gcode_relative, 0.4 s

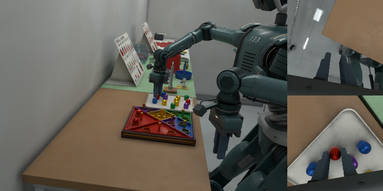R 459 -335 30, 0 -1 -100, -52 -85 1, 24. L 244 395 121, 0 0 -100, 24 -97 0, 20. Base. Camera 401 1148 517, 8 -94 -32, -99 -11 8

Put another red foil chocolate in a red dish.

T1 G91 G1 X1.5 Y33.6 Z49.1 A0.0 B0.0 C0.0 S21.8
